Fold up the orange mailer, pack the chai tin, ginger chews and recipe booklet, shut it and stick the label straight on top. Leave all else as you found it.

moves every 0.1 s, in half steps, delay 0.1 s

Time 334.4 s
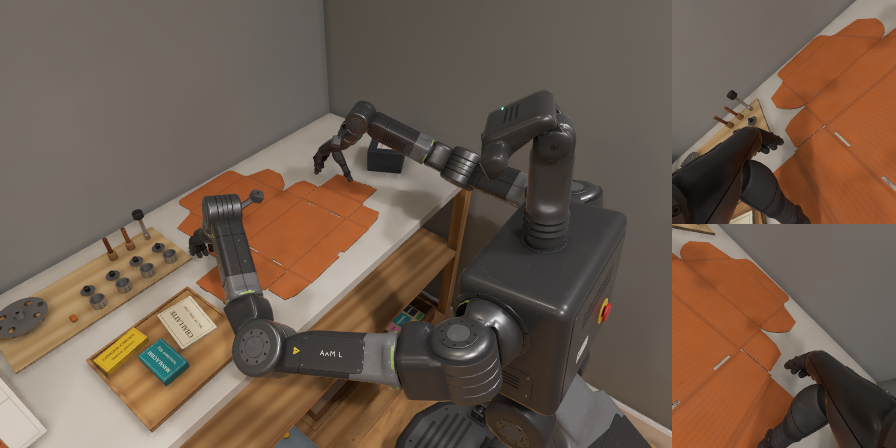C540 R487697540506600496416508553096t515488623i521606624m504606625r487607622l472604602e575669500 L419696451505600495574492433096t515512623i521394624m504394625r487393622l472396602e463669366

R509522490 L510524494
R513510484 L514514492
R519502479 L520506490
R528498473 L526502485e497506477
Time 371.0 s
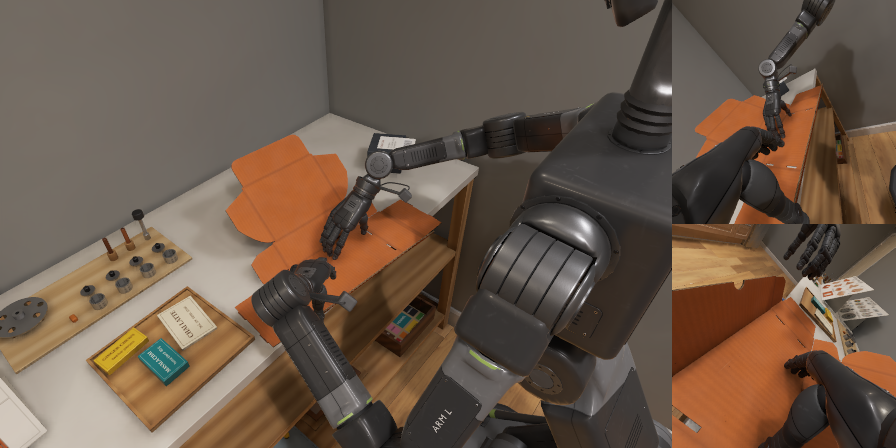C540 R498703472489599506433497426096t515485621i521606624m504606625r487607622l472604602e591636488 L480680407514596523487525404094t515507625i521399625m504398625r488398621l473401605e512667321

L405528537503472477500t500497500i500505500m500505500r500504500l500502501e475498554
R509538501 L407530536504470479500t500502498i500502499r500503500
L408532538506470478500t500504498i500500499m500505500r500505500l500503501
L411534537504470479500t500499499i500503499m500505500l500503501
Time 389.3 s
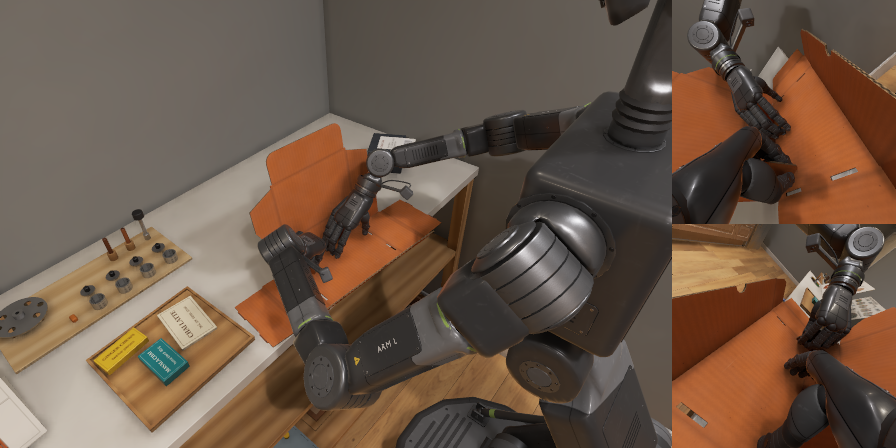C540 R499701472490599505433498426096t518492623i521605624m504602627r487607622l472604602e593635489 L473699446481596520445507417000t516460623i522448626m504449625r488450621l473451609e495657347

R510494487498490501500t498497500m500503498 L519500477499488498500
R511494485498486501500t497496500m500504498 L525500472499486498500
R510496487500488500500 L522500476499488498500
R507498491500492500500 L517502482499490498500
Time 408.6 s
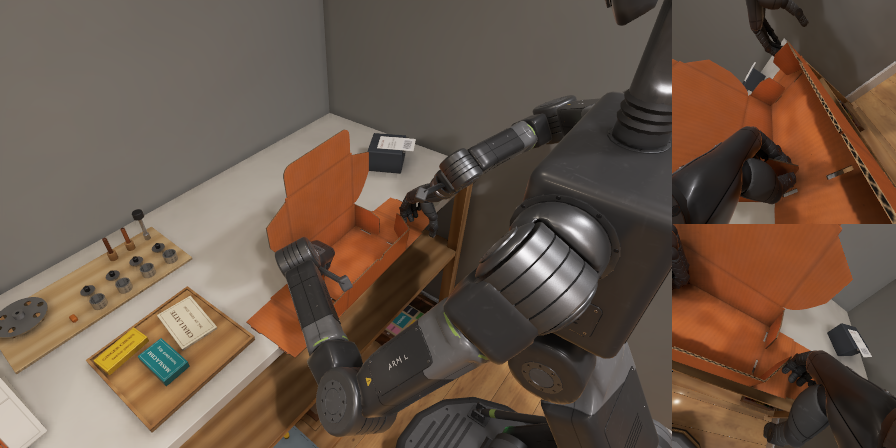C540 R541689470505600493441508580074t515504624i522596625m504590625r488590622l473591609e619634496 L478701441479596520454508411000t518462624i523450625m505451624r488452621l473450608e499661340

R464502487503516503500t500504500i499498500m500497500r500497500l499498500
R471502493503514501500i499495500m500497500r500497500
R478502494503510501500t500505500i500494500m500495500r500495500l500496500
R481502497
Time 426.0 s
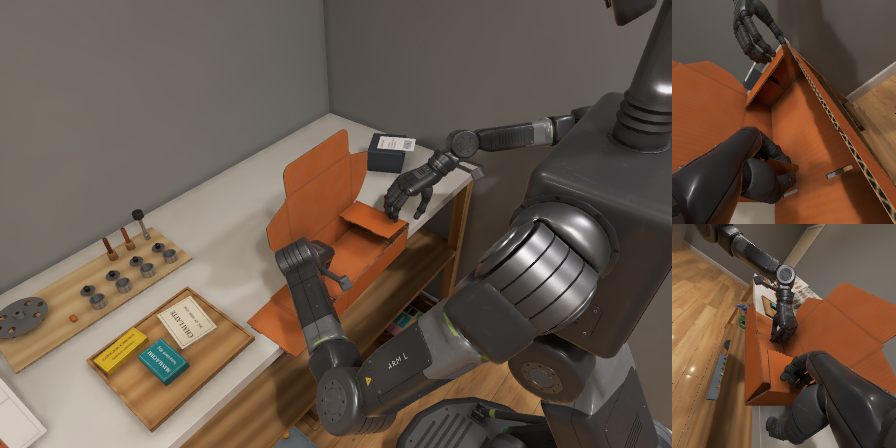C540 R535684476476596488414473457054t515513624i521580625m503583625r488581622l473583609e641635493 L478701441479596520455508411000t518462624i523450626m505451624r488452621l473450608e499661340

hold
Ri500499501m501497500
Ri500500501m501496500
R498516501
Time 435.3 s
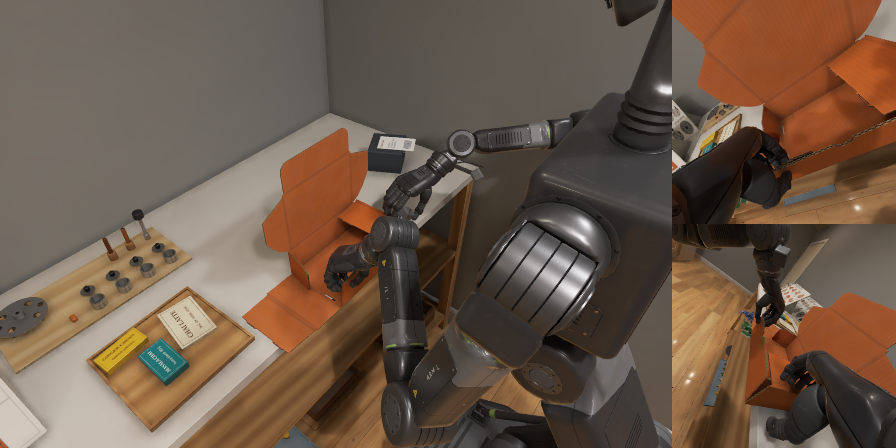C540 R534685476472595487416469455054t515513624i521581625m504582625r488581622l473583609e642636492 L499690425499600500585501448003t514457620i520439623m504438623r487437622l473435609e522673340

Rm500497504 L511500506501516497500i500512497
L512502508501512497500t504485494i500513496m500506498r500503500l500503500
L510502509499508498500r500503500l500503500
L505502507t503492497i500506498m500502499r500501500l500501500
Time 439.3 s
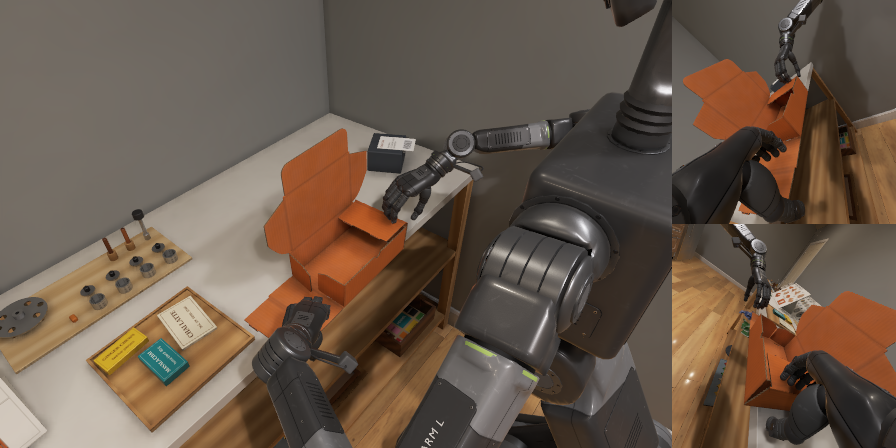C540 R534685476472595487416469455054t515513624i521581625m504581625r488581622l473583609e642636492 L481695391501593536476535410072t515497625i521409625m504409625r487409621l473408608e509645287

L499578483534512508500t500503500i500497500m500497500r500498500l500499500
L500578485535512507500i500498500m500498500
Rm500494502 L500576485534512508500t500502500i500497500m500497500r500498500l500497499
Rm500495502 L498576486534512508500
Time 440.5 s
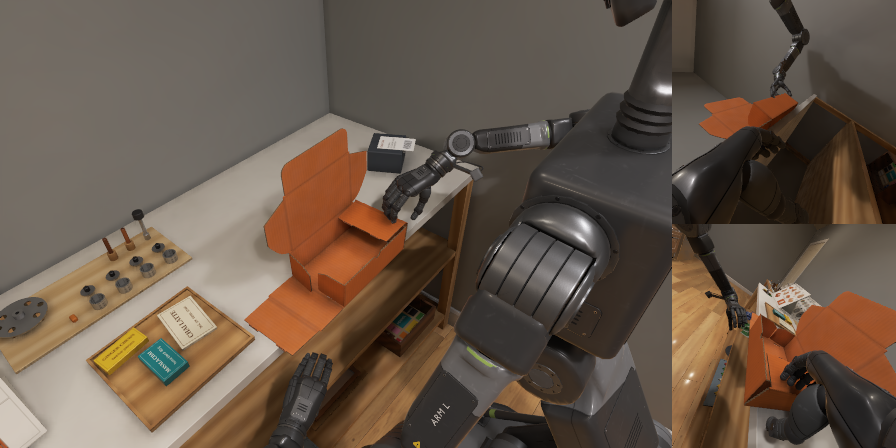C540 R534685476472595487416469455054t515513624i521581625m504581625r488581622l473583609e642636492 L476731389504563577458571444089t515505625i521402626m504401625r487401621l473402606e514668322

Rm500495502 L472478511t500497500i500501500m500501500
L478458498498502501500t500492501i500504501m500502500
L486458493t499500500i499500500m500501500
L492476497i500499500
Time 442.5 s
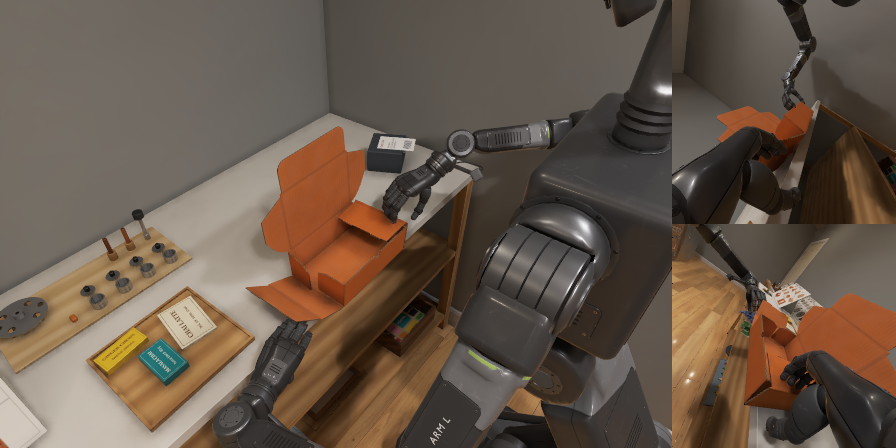C540 R534685476472595488416469455054t515513624i521581625m504581625r488581622l473583609e642636492 L469701390508569572452566442051t516479625i520415627m504410625r488406622l472405607e512661306

L492428549483508490500
R507540501 L496432558481508484500m499497499
L498434564477504481500m499497500
L507440569476500479500
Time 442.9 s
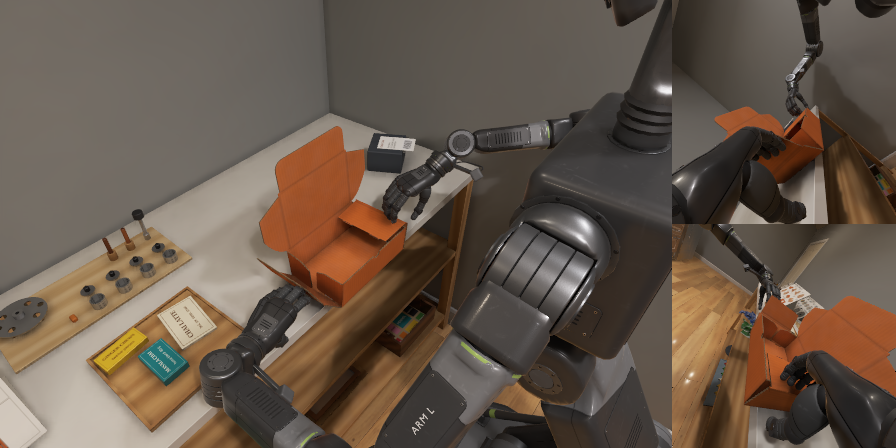C540 R534685476472595487416469455054t515513624i521581625m504581626r488581622l473583609e642636492 L469684401519578560454561435077t515499624i521407626m504407625r488406622l472405607e501655309

L516446569475498480500
L522462569479496487500
L527476565487496495500i500501500m500500499r500501500l500501500
L529486566490498502500m500501500e485498528
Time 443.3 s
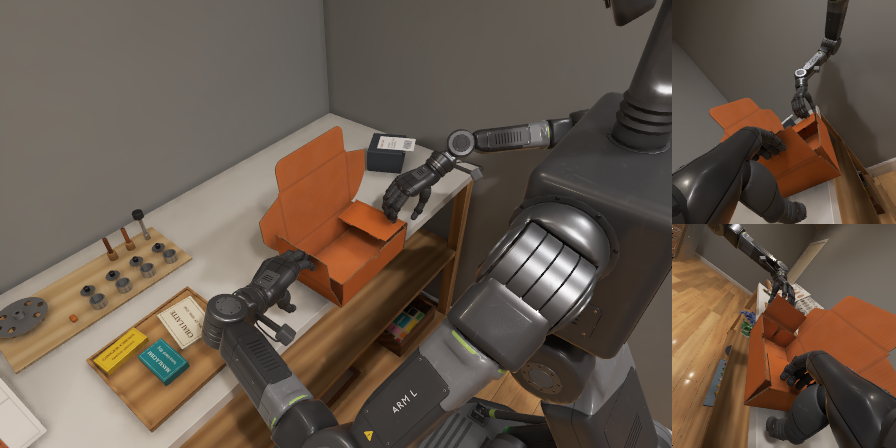C540 R534685476472595487416469455054t515513624i521581625m504581626r488581622l473583609e642636492 L474676415526584548461555426077t515499624i521408626m504405625r488406622l472405607e495653315

Rm501496502 L527490565490502506500t500497500i500501500m500502500r500503500l500503501e481496534
L522498564486508508500e476494551
L519504566484514509500t500488500i500504500m500503500r500505500l500504502e474492567
L517514558483516511500t501478499i500509500m500507500
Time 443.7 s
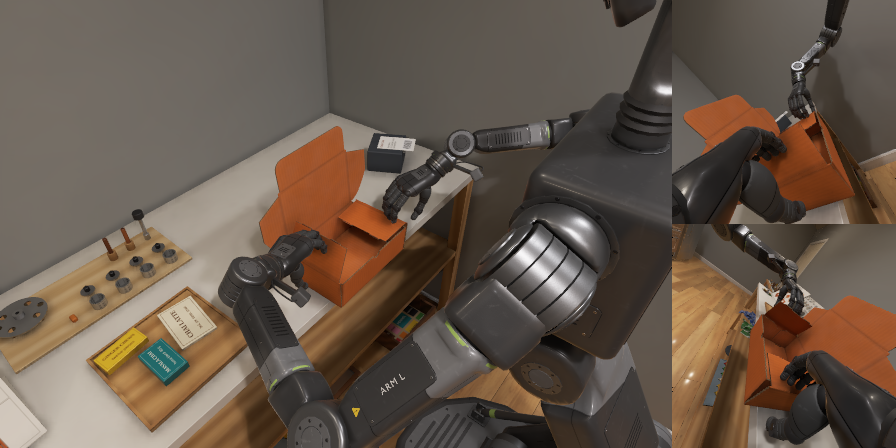C540 R534685476472595488416469455054t515513624i521581625m504582625r488581622l473583609e642636492 L479675427524589539454546424069t515494625i521412626m504408625r488410622l472408608e490651326

Rm500495503 L518524549483512511500t501476498i500510499m500509499r500505500l500505501
L516534534485508511500t501478496i499513499m500511499
L513542527483506511500t499511501i500499500m500504501r500505500
L508548518481506512500t499517502m500501501l500502500
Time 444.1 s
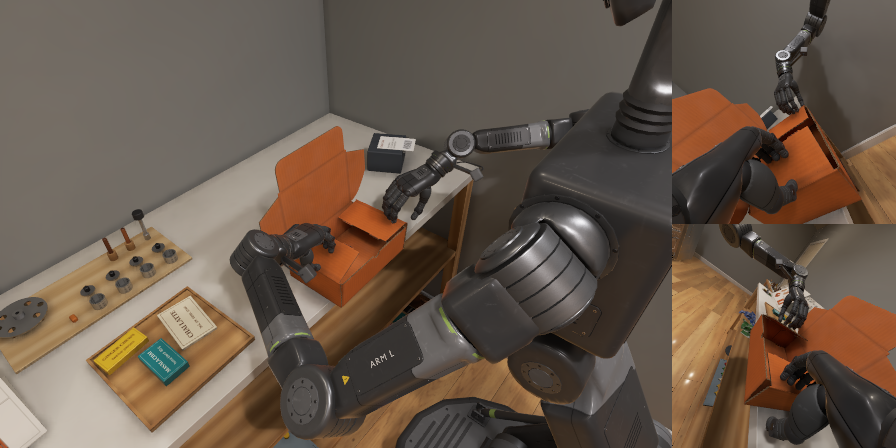C540 R534685476472595487416469455054t515513624i521581625m504582625r488581622l473583609e642636492 L482681434519594527445533423034t517470622i521424625m504419625r488415622l473413609e488650336

L505556511479506513500i500496500m500502500r500505500l500503500
Rm500494502 L502566506481506512500t496519503l500503500
R503540501m501493502 L501568502484504509500t496516504i500503500l500502500
R503542501 L503572501488504507500t495512504i500501500r500503500l500504500
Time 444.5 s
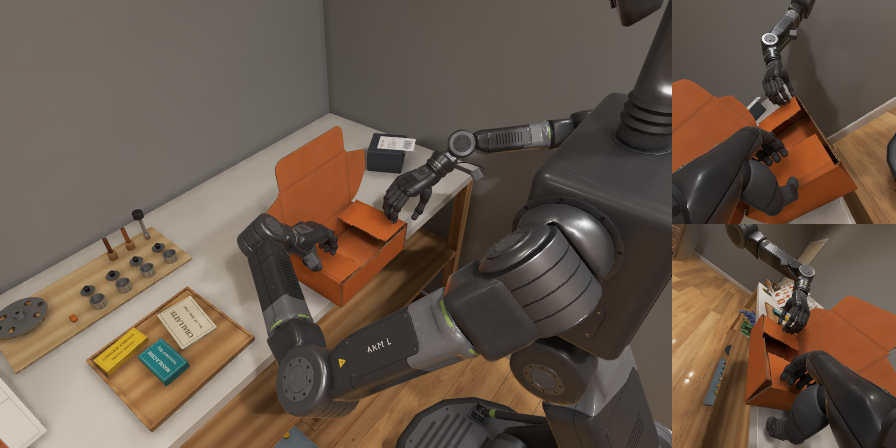C540 R534685476472595488416469455054t515513624i521581625m503582625r488581622l473583609e641636492 L482683435510598515441518422034t521469620i521420625m504421625r488420622l473417609e485647341

R494504507499500498500 L494504507501500497500t494511504i500501500l500504500
R496502506m501493502 Lt494513505l500502500
L495504504507498497500t495515504i500501500r499500500
Rm499497500 Lt495511502m500501500r500499500l500499500
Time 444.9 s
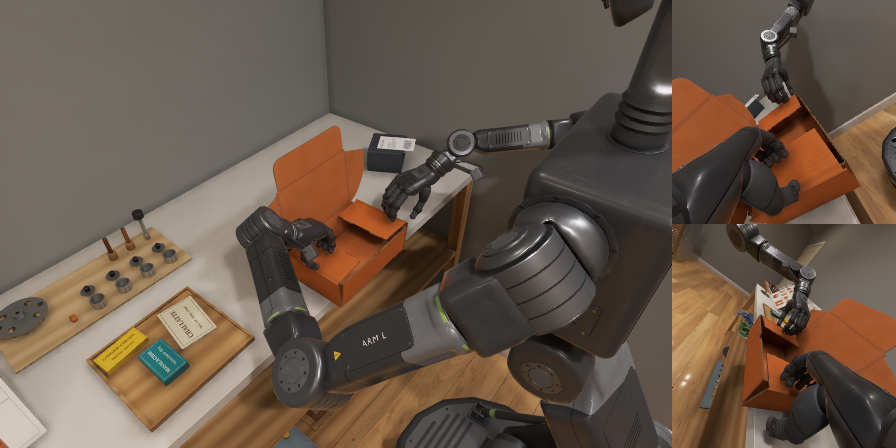C540 R533685476470595487416468456052t515513624i521581625m505578627r488581622l473583609e642637491 L481682437511598514441518422038t520474622i521421625m504421625r488422622l473420609e485647342

Rm499498500 Lt494512502r500499500
Rm499499500 Lt495512502
Rm500500499 Lt495511501
Rm500500499 Lt495509501
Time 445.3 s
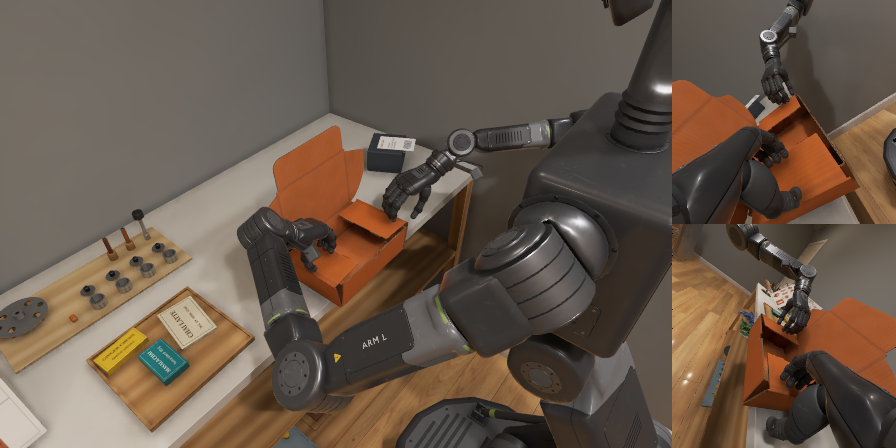C540 R533685476471595488416469456052t515513624i521581625m504578627r488581622l473583609e642636492 L481681436510598515441518421047t517483624i521422625m504422625r488421622l473419609e485647341

Rm500500499 Lt494505501
Rm500501500
Lt497496500i500501500r500503500l500503500
R498506501t500501500i500498500r500499500l500499500 L498514501t499483498i500507499m500503499r500501500l500501500
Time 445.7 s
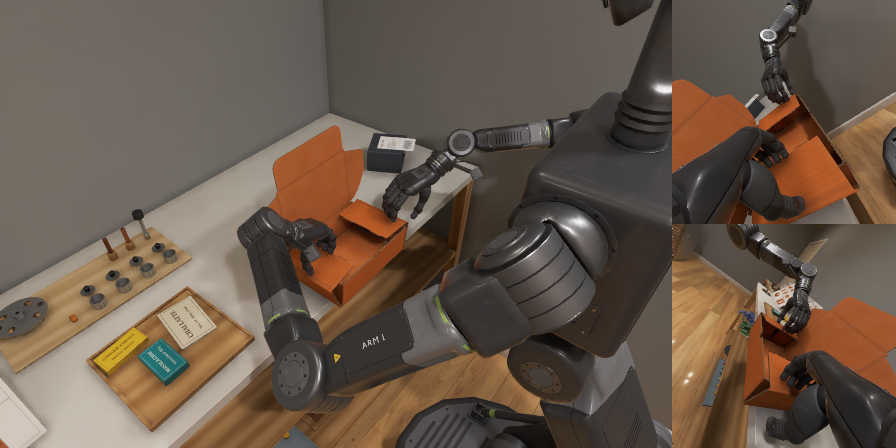C540 R534685476472595488416469456052t515513624i521581625m504579625r488581622l473583609e642636492 L481681436510599514441517421055t516492625i521422625m504422625r488422622l473420609e485647341

R498512501t501504499m500499500 Lt500471495i500513498m500506499
R498516501t501509499i500496500m500498500 Lt501466493i500514497m500507499r500504500l500504500
R499522503t501500500i500500501m500501501 Lt497504501i500492501m500497501r500498500l500498500
R498500501500500500500t500497501 L498498501500500500500t496521504
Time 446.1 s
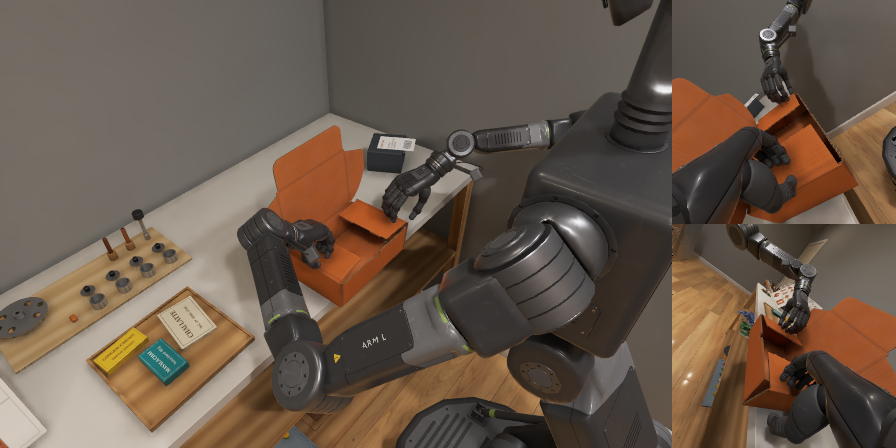C540 R533685476471595487416468456046t516518624i521580625m504579624r488581622l473582609e642637491 L481682436510598514441518421021t518466621i521433624m504427624r488424622l473422609e485647341

Lt495525504r500497500
Ri500499500 Lt495521501
R499504503 Lt495512500
Lt495507500
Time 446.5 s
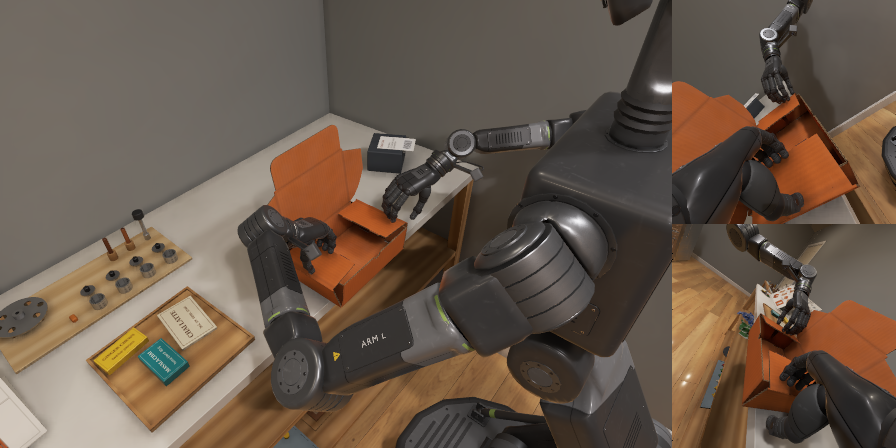C540 R533685476470595487416468456051t515514625i521581626m504580625r488581622l473582609e642636491 L481681437510599513441517421052t517489624i521423625m504422625r488421622l473419609e484647341

Ri500498499 Lt495505500
Li500498500
L496504495500500500500t494502499
L497502493499500503500t494501499
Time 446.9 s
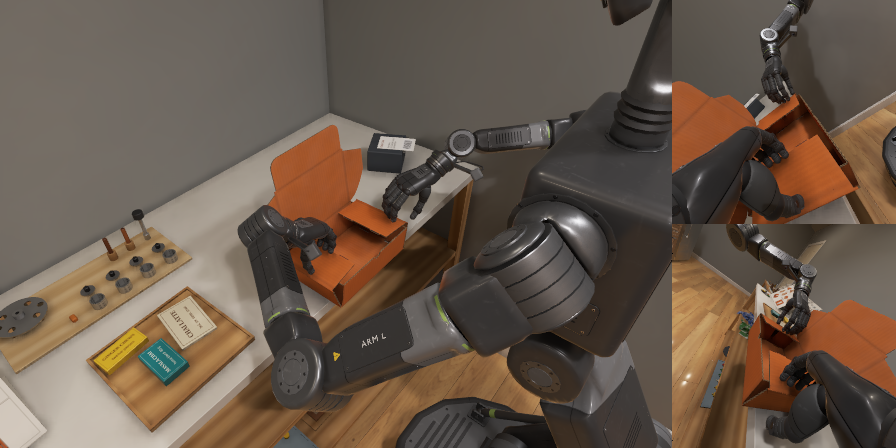C540 R533685476470595487416468456051t515514625i521580625m504580625r488581622l473582609e642636491 L481681436510599513441516421053t516490625i521422625m504422625r488421622l473419609e484647341

L496498491497500503500t494500500i501498501
L498496490495500504500t497499500
Ri500499501 L499494492492500506500t502496500
L500494496485502511500t504498500i500502500m500502500r500502500l500502500
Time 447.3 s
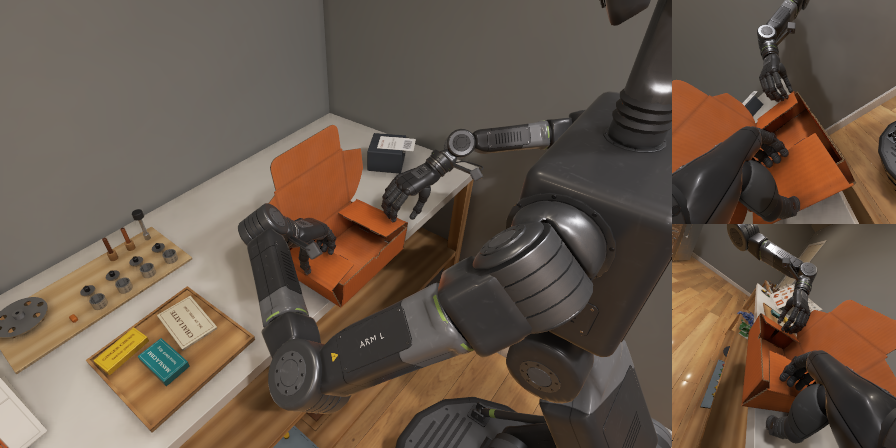C540 R533685476470595487416468456050t515514625i521579625m504579625r488581622l473582609e642636491 L481681435506599510441511420053t511489624i522419626m504422625r488421622l473419609e484646341

L502494499478502515500t504495500i499505499m500505500r500505500l500505500
L503494501473500520500t502497500i499501499m501500500r500502500l500502500
L499496498475500519500t502487499i500506499m500502500
Ri499499500 L497498497481500517500t502482497i500509499m500504499
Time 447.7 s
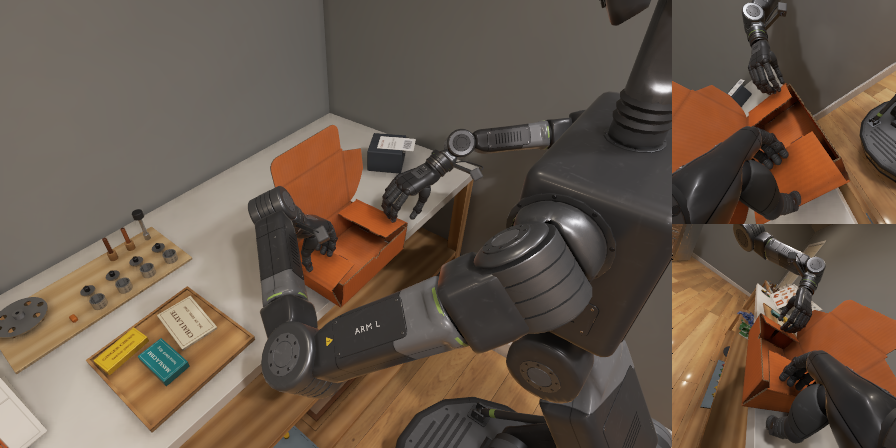C540 R533685476470595487416468456051t515514625i521580626m504580626r488581622l473582609e642636491 L480679434494600493440491420044t515482624i521422625m504424625r488424622l473422609e481641346

Rm499500500 L496500495t501488498i500507499m500503499r500499500
L496500495t500502500i500499500m500499500r500499500
L494500492503500497500t499516502i500490501m500492501r500495500l500495500
L494500492505500496500t499510502i500495501m500498501r500501500l499500500
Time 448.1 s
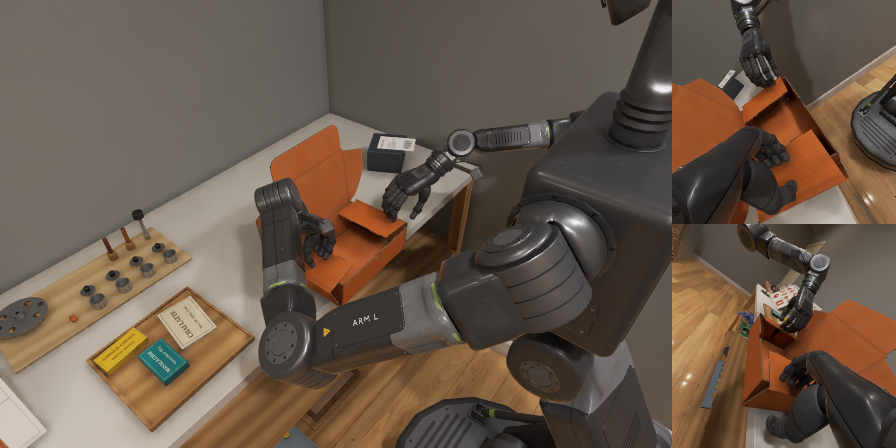C540 R533685476470595487416468456051t515514625i521580626m503580625r488581622l473582609e642636491 L480679433491599489441486421037t515477623i521426625m504424625r488422622l473420609e480641347

L495502493505500496500t500510501i500491501m500495500r500496500l500496500
Rm501500500 L495502493505500496500t500503500i500495501m500499500r500499500l499500500
L493502494505500496500t500507500i500489500m500493500r500493500l501496500
Ri500498499 L493500494506500498500t500502500i500495500m500499500r500499500l500498500
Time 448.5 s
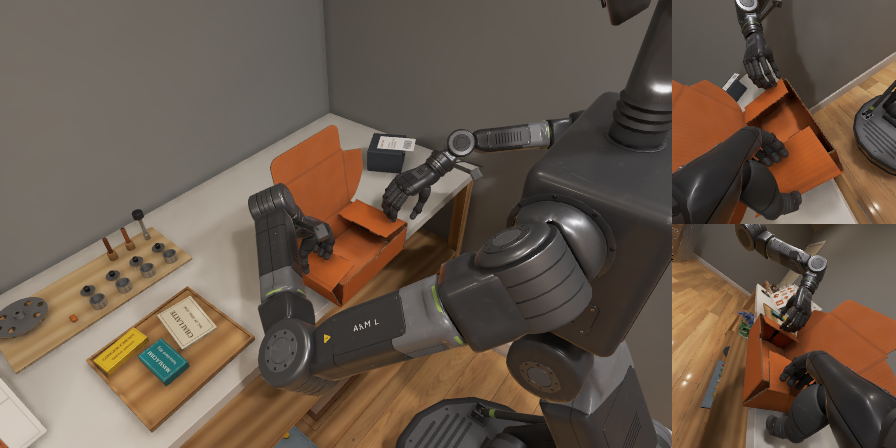C540 R533685476470595487416468456051t515514625i521580626m504580625r488581622l473582609e642636491 L479680432494600493440491420052t515486624i521418626m504420625r488419622l472417609e481641344

L495500493506500498500t500506500i500490500m500494500r500495500l500494500
Rm500499500 L495500493505500496500t500508500i500489499m500493500r500493500l500496500
Lt500507500i500490499
Ri500499500 Ll500497499
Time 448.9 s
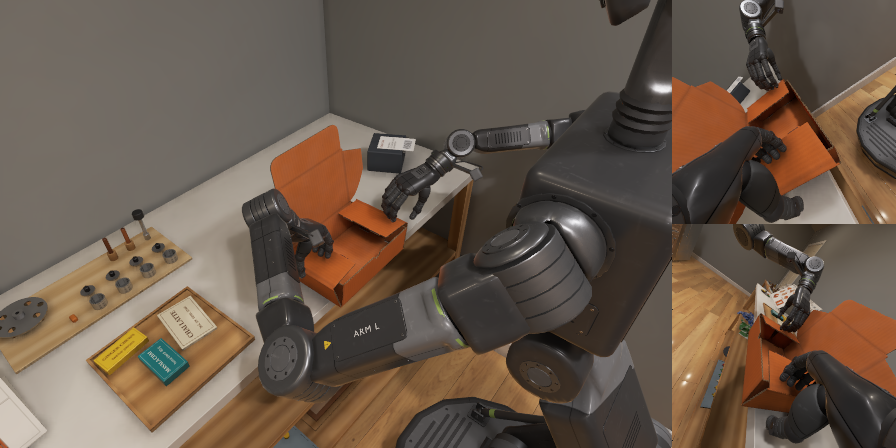C540 R533685476470595487416468456050t515514625i521579625m504579625r488581622l473582609e642636491 L478680431497600496440495420070t515495624i521406625m504412625r487411622l473412609e481642342

hold
Li499500500
Li499501500
Ri500499501 Li500502500
L501498497i500503501
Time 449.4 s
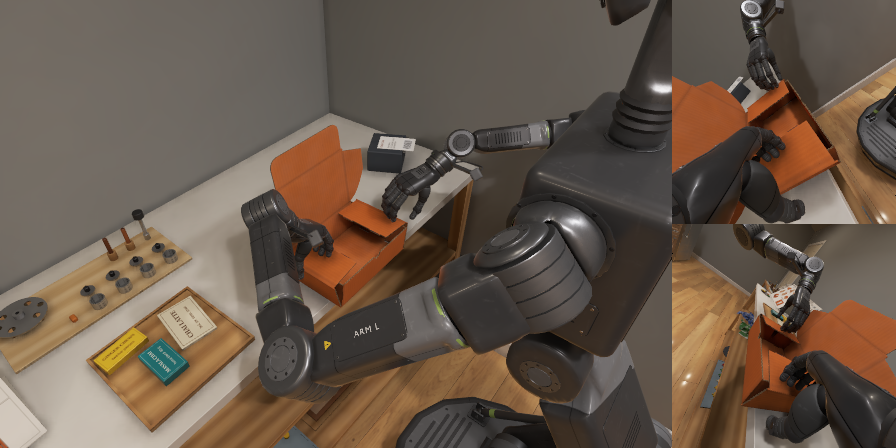C540 R533685476470595487416468456050t515514625i521579625m504580625r488581622l473582609e642636491 L478680431497600496440495420073t515496624i521405625m504411625r487410622l472409608e481642342

L502498495i500504501
Ri500499500 Li500504501
Li500504500
hold
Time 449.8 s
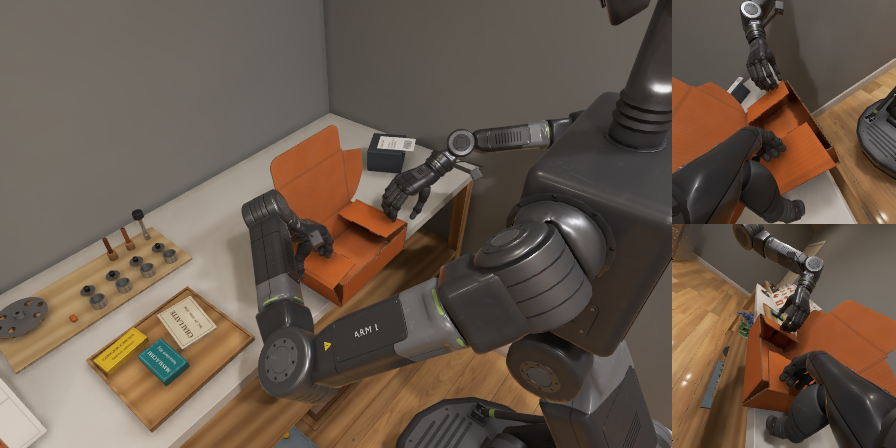C540 R533685476470595487416468456051t515514625i521579626m504579625r488581622l473582609e642636491 L478680431497600496440495420071t515496624i521409626m504411625r487410622l472409608e481642342

hold
Li501501500
R501508502
R501514502
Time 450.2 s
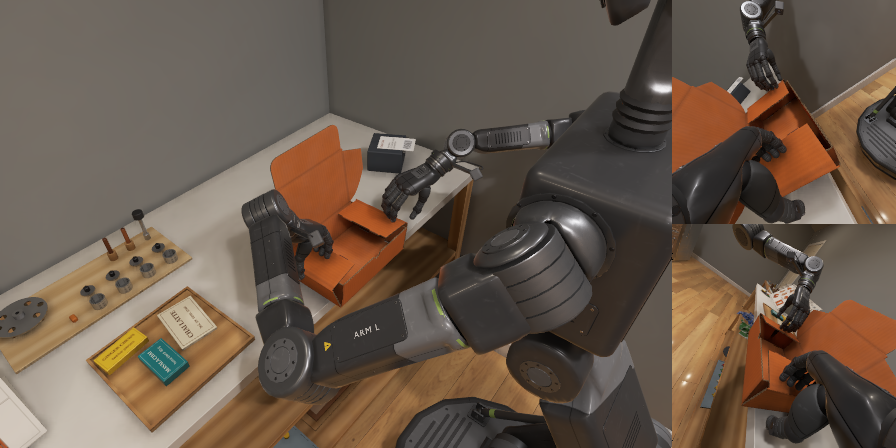C540 R533685476470595487416468456051t515514625i521579626m504579625r488581622l473582609e642636491 L478680431497600496440495420070t515496624i521411625m504411625r487410622l472409608e481642342

R501518502
R501524502i499499500m499500500 Li500499500
R501526502
R502528504m499498501
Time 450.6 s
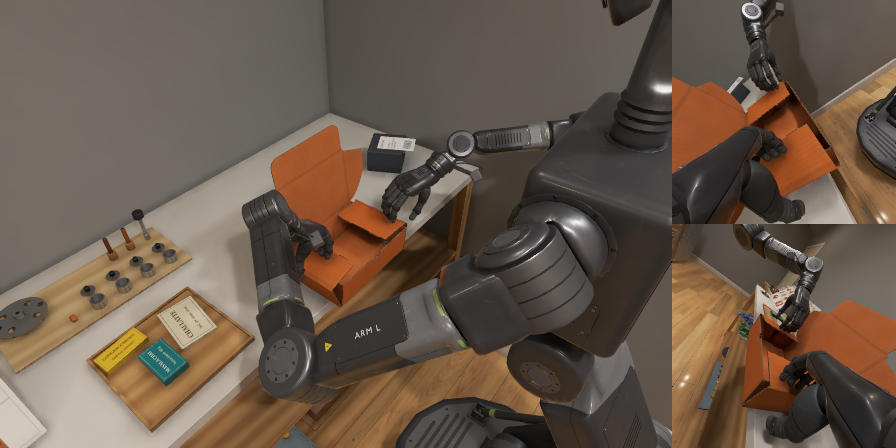C540 R533686476469594487417466456052t515514625i521581626m504581624r488581622l473582609e642637491 L478680430496600496440495420069t515496624i521412625m504411625r487410622l472409608e481642342

R502528506
R502530506i500497500
R502532506m500496502 Li500499500
Rm500495502
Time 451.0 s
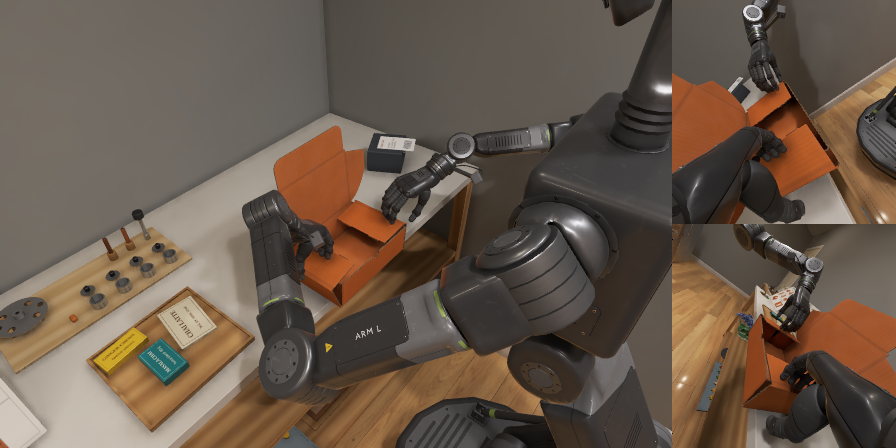C540 R533686475467594487418465456053t515514625i521582626m504583624r488581622l473582609e642638490 L478680430496600496440495420070t515496624i521411625m504411625r487410622l472409608e481642342

R503530507i500495499
Rm499494502
Rm499493503 Li500498500m500499500l500499500
R505532507i499495500 L495504504507500495500t500501500r500499500
R505534507i499495500m499492503 L491512504518502486500
